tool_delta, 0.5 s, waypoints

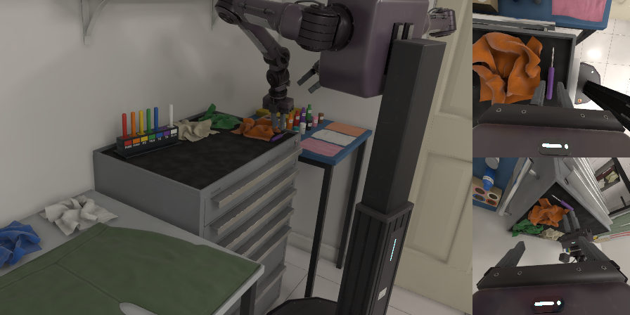R 304 387 1694, -72 67 -18, 24 0 -97, 110. L 199 527 1595, 13 97 20, 84 0 -54, 24. Base. Camera 1545, 3 39 92, 100 -7 0

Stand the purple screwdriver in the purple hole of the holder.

R500500500 L489500542500500500500 B500500500
